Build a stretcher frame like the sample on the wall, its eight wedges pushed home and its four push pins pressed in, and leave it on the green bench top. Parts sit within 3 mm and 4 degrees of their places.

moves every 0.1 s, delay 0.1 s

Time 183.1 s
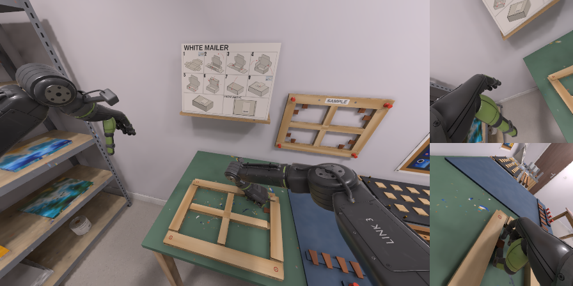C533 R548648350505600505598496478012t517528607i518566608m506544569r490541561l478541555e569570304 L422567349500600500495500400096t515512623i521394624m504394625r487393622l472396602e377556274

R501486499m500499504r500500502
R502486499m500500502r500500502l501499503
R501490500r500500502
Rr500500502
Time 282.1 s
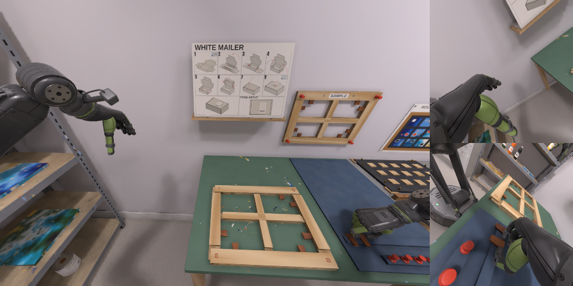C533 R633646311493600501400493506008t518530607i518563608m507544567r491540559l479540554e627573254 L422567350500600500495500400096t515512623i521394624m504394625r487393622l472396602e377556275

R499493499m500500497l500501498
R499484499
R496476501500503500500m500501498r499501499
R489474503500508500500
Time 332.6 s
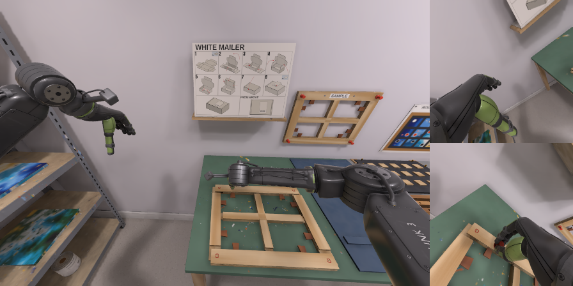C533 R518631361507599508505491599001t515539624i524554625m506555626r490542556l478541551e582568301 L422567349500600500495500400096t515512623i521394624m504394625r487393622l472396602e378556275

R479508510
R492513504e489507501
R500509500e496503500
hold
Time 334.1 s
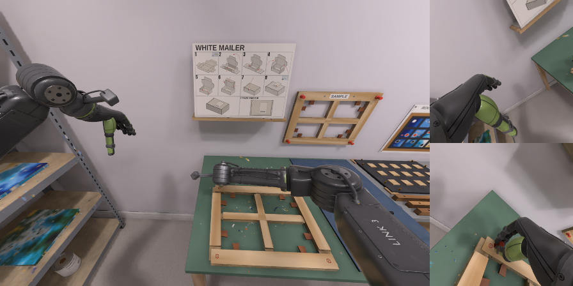C533 R508636366508599510505490599001t515539624i524554625m506555626r490542556l478541551e570571304 L423567349500600500495500400096t515512623i521394624m504394625r487393622l472396602e378557275

hold
R496500498501499501500t500513495r500501500l500501500
R493501498502499502500
R495502498502500501500
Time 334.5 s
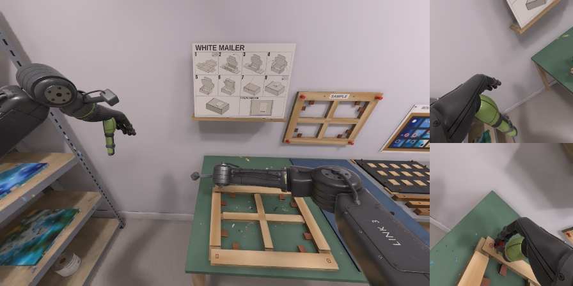C533 R507636366507599511504489599001t515539624i524554625m506555626r490542556l478542551e570572304 L423567349500600500495500400096t515512623i521394624m504394625r487393622l472396602e378557275

R498503499
R500504499
R501504499
R501506499
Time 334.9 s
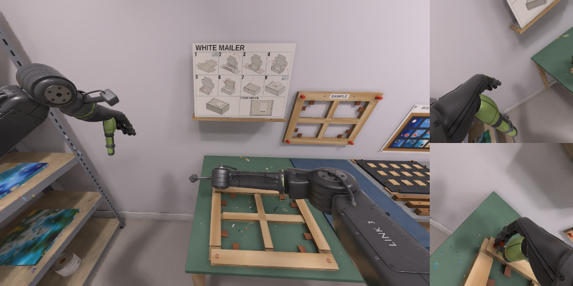C533 R506638366507599512505488599001t515539624i524554625m506555626r490543556l478542551e569573304 L423567349500600500495500400096t515512623i521394624m504394625r487393622l472396602e378557275

R501508498
R501510497
R501513497
R501515497
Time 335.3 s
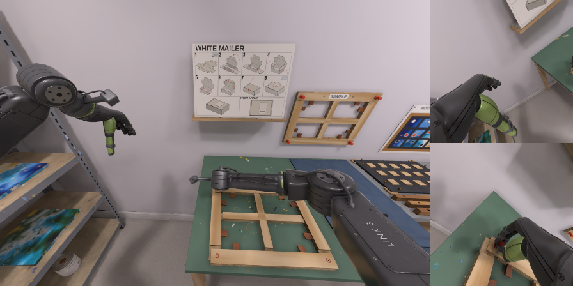C533 R506640367507599513505486599000t515539624i524554625m506555625r490543556l478542551e569575304 L423567350500600500495500400096t515512623i521394624m504394625r487393622l472396602e378557275

R501517496t502514495
R502516496
R502515496
R502511497
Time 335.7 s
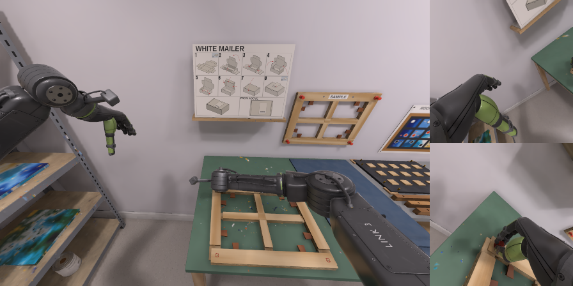C533 R506641368507599514505486599000t515539624i524554625m506554624r490543556l478542551e568576305 L423567350500600500495500400096t515512623i521394624m504394625r487393622l472396602e378557276

R502506497
R502502498e501498500
R502499498e500496501
R502498498
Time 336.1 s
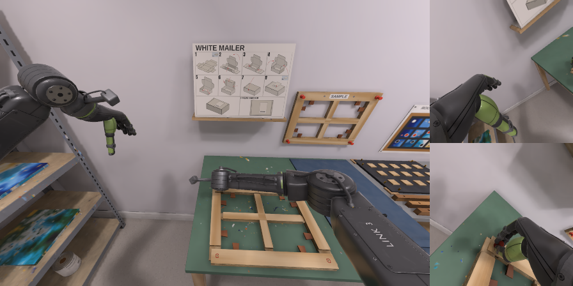C533 R506640367507599512505487599000t516539624i524554625m506555625r490543556l478542551e569575304 L423567350500600500495500400096t515512623i521394624m504394625r487393622l472396602e378557275

hold
Rt501512496
Rt500510497i499496498m500494497
hold
Rt500507498i499497499m500495498
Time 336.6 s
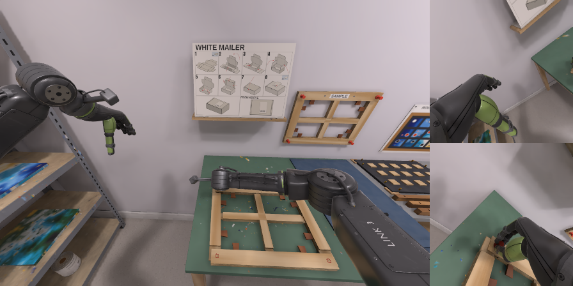C533 R506640366507599512505488599001t516539624i524554625m506555625r490543556l478542551e569574304 L423567349500600500495500400096t515512623i521394624m504394625r487393622l472396602e378556275

Rt500503499i500499500m500498499
Rt500499500i500501500m500501500
Rt500497500i500503500m500503500
Rt500495500i500505500m500505500
Rt500488500i500512500m500513500r500499502l501498502
Rt500490500m500512500r500498506l500499503
Rt500494500m500507500r500499504l501498505
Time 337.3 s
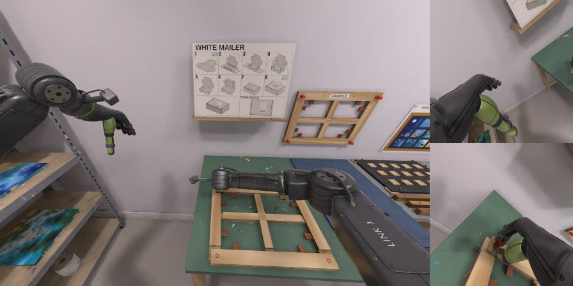C533 R506640366507599512505488599013t515533624i524561625m506561625r490543557l478542552e569574304 L423567349500600500495500400096t515512623i521394624m504394625r487393622l472396602e378556275

Ri499502500m500501500l500499503
Rr500500502l500500502
Rl500500502
R501498499r500500502
Rr500500502
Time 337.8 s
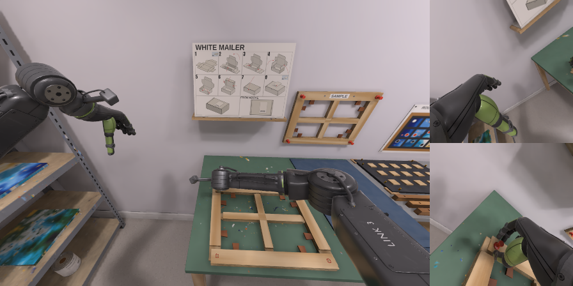C533 R506640366507599512505488599026t515527624i523568625m506568625r490541562l478540556e569574304 L423567349500600500495500400096t515512623i521394624m504394625r487393622l472396602e378556275

Rr500500502l501500502
R501497499r500500502
R501492499
R501486499r500499501l500499501
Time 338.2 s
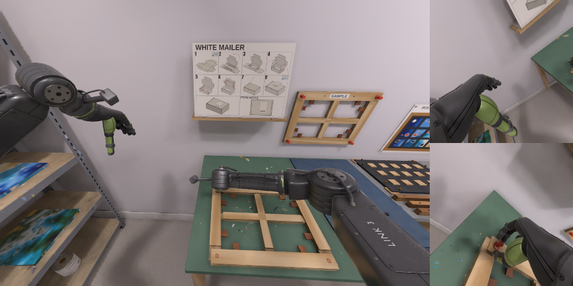C533 R506639366507599512505488599026t515527624i523568625m506568625r490541565l479540559e569574304 L423567349500600500495500400096t515512623i521394624m504394625r487393622l472396602e378556275

R501485499r500499501
R501486499
hold
R501497499
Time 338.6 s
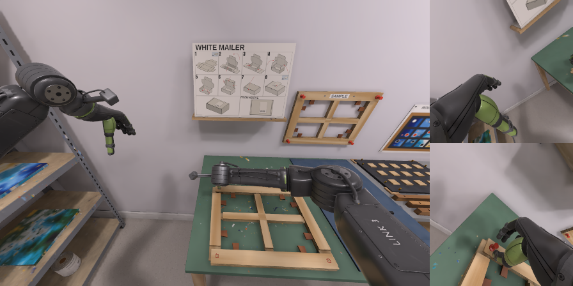C533 R506634366507599512505488599026t515527624i523568625m506568625r490540566l478539560e570571304 L423567349500600500495500400096t515512623i521394624m504394625r487393622l472396602e378556275

hold
hold
R509495495
R520492490500500501500
R534493484e535491491
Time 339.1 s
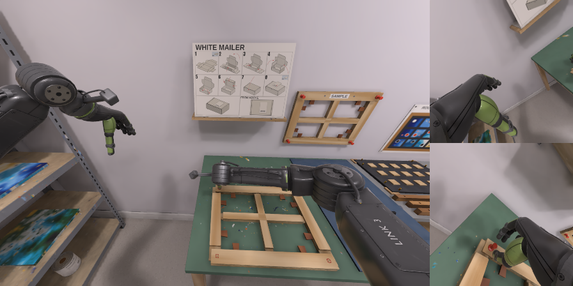C533 R507633365507599512505488599026t515527624i523568625m506568625r490540566l478539560e572570304 L423567349500600500495500400096t515512623i521394624m504394625r487393622l472396602e378556275

R544497479499500501500e543492486
R549499476e546496481
R551500475e548497476
R550499475498500500500e546494473
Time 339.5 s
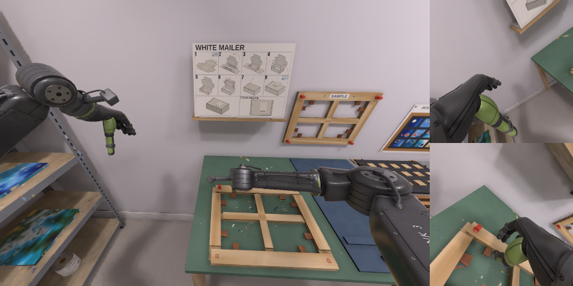C533 R524631357506599511505488599026t515527624i523568625m506568625r490540566l478539560e590568298 L423567349500600500495500400096t515512623i521394624m504394625r487393622l472396602e378557275

R550499475498500501500e544494469
R550499476
R551499476499500500500
R550499475498500500500
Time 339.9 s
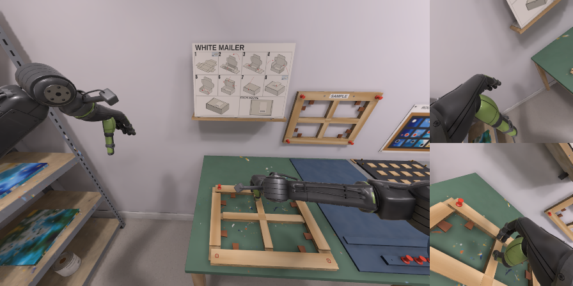C533 R546631346505599510505490599026t515527624i523568625m506568625r490540566l478539560e609566284 L422567349500600500495500400096t515512623i521394624m504394625r487393622l472396602e377557275

R550499475
R550500476499500501500e530494452
R550500476499500501500e526492450
R550499476498500501500
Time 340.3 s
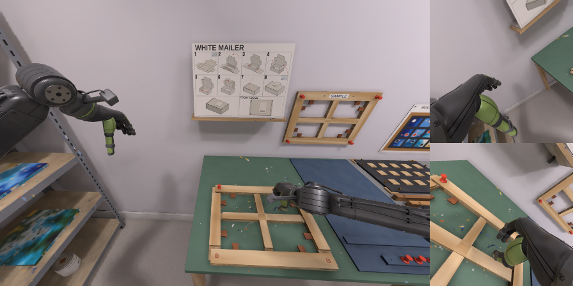C533 R567632336504600508505492600026t515527624i523568625m506568625r490540566l478539560e624564264 L422567350500600500495500400096t515512623i521394624m504394625r487393622l472396602e377557275

R550498475
R550499475499500500500
R549499475499500500500
R549499476
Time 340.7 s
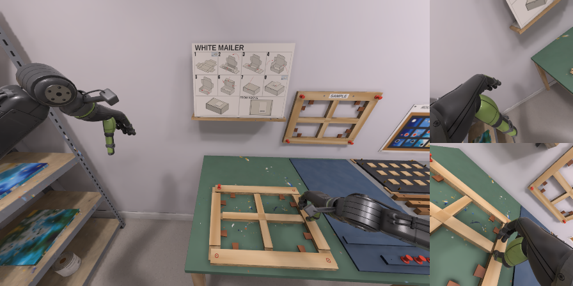C533 R589631325503600506505493600026t515527624i523568625m506568625r490540566l478539560e632563240 L422567350500600500495500400096t515512623i521394624m504394625r487393622l472396602e377557275

R547499477499500501500
R544499479498500501500
R543499480
R539499480
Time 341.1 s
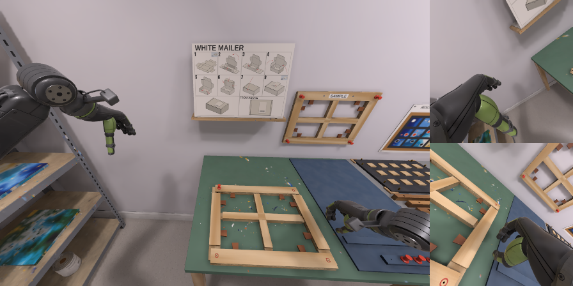C533 R609632315501600505505495600026t515527624i523568625m506568625r490540566l478539560e633562220 L422567350500600500495500400096t515512623i521394624m504394625r487393622l472396602e377557276

R537499481499500500500e495500475
R535499482e496502480
R533499484e496501483
R532499484499500500500
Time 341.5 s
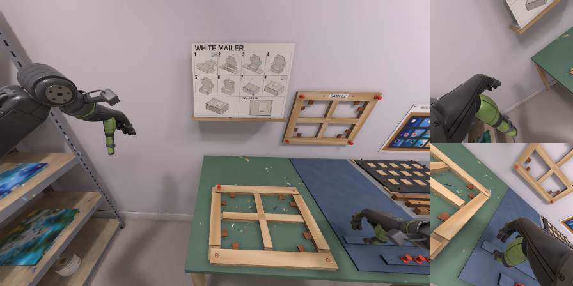C533 R626632307501600503505496600026t515527624i523568625m506568625r490540566l478539560e631562209 L422567350500600500495500400096t515512623i521394624m504394625r487393622l472396602e377557276

R531498485
R531499484499499500500
R531499484
R531500484499500500500
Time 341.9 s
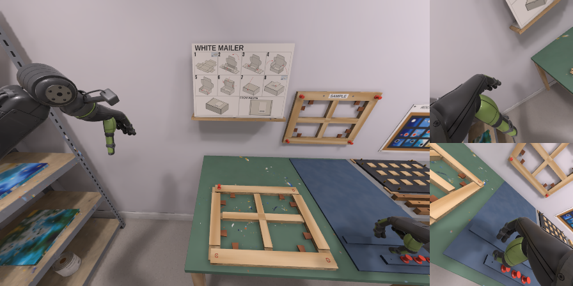C533 R640632300501600502505498600026t515527624i523568625m506568625r490540566l478539560e629562204 L422567350500600500495500400096t515512623i521394624m504394625r487393622l472396602e377557276

R529501485e498507496
R522506489e499506498
R513509494500500500500
R505507497
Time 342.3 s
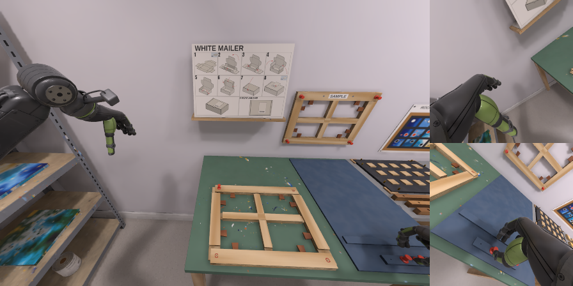C533 R652633294500600502505498600026t515527624i523568625m506568625r490540566l478539560e628564202 L422567350500600500495500400096t515512623i521394624m504394625r487393622l472396602e377557276

hold
hold
hold
hold
hold
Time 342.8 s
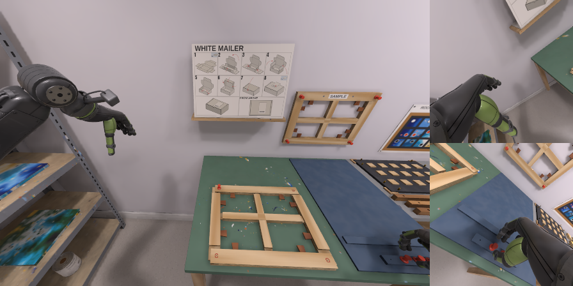C533 R653635294500600501505499600026t515527624i523568625m506568625r490540566l478539560e629564202 L422567350500600500495500400096t515512623i521394624m504394625r487393622l472396602e377557276

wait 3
R498499500
hold
R498499500
hold
hold
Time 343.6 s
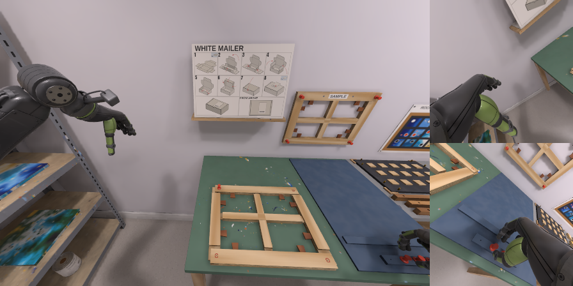C533 R653636294500600501505499600026t515527624i523568625m506568625r490540566l478539560e629564202 L422567350500600500495500400096t515512623i521394624m504394625r487393622l472396602e377557276

R499504500
R498510500499500500500
R498512499
R499510499
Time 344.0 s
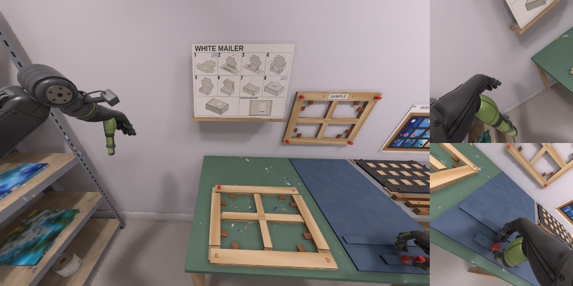C533 R652639294500600500505500600026t515527624i523568625m506568625r490540566l478539560e629564203 L422567350500600500495500400096t515512623i521394624m504394625r487393622l472396602e377557276

R500505500
R500501500
hold
hold
Rt500505500i500497500m500495500
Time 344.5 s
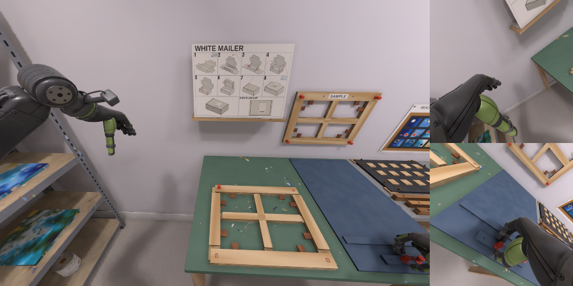C533 R653641294500600500505500600026t515527624i523568625m506568625r490540566l478539560e629564204 L422567350500600500495500400096t515512623i521394624m504394625r487393622l472396602e377557276

hold
Ri500496500m500495500
Rt499504500i500496500m500495500
Rt499504500m500495500
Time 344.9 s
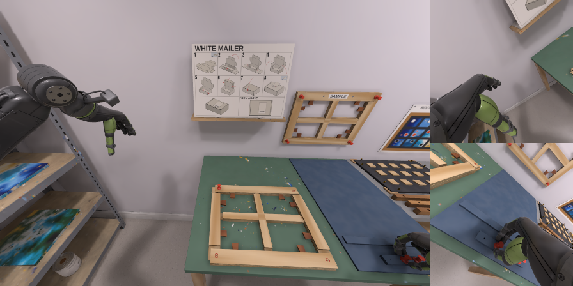C533 R653641294500600500505500600017t516531624i523564625m506562625r490540566l478539560e629564204 L422567350500600500495500400096t515512623i521394624m504394625r487393622l472396602e377557276

Ri500496500m500495500
Rt500504500i500496500m500495500
Rt500504500i500496500m500495500
Rt500504500i500496500m500494500
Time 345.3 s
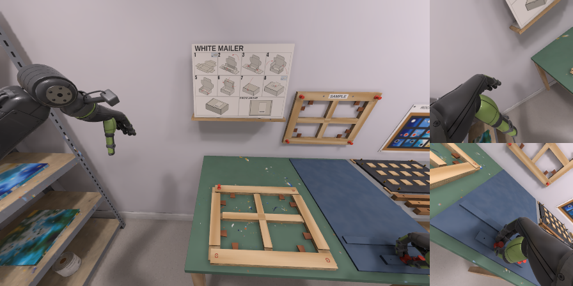C533 R653641294500600500505500600007t515535624i523559625m506557626r490540566l478539560e629564204 L422567350500600500495500400096t515512623i521394624m504394625r487393622l472396602e377557276

Rt500499500i500496500m500494499
Ri500496501m500498499
R499500499i500496500
Rt500503500i500496500m500497499
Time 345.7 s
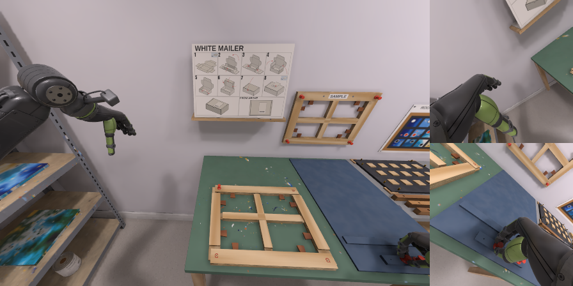C533 R653641294500600501505499600006t515534625i524555626m506555626r490540566l478539560e629564204 L422567350500600500495500400096t515512623i521394624m504394625r487393622l472396602e377557275

Rt501508498i500498499m500495498l501500499
Rt501513496i499497498m500492497r500500497l501500497
Rt501517494i498494497m499491496
Rt501515495m499491496r500500497
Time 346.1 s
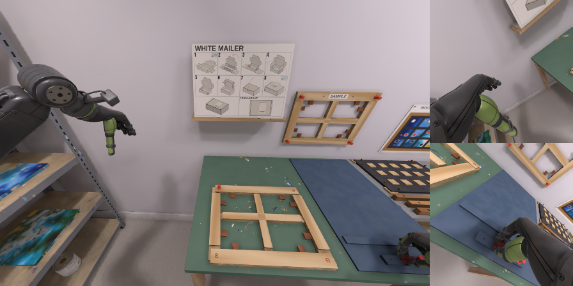C533 R653641294500600501505499600002t515536624i524554625m507554626r490540564l479539558e629564204 L422567350500600500495500400096t515512623i521394624m504394625r487393622l472396602e377557275

Rm499490495r500500497l501501497
hold
Rm499491496r500500497
Rr500501497l500500498
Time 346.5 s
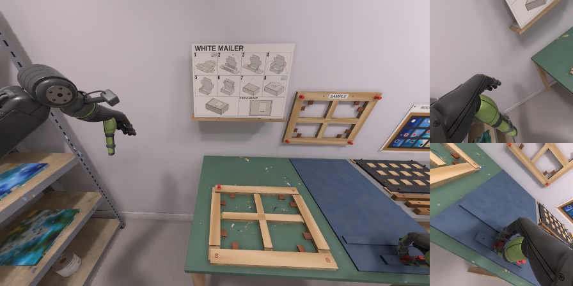C533 R653641294500600501505499600002t515537624i523554625m507554626r490540561l479540555e629564204 L422567350500600500495500400096t515512623i521394624m504394625r487393622l472396602e377557275

hold
Rm500490495r500501497l500500498
hold
hold
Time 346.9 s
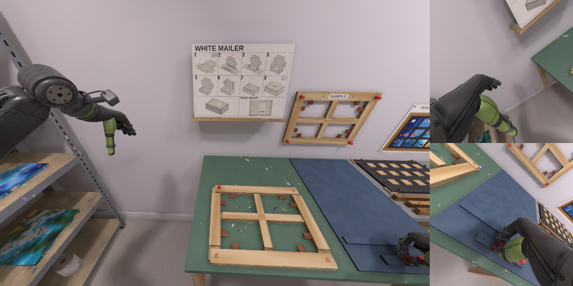C533 R653641294501600501505499600001t515537624i523554625m507554626r490541558l479540553e629564204 L422567350500600500495500400096t515512623i521394624m504394625r487393622l472396602e377557275

R498491499m499491496r500501499l500501499
R497482499
R493478501500501500500
R488481503500502500500t500510497i499496498m498493497r499501499l500501499
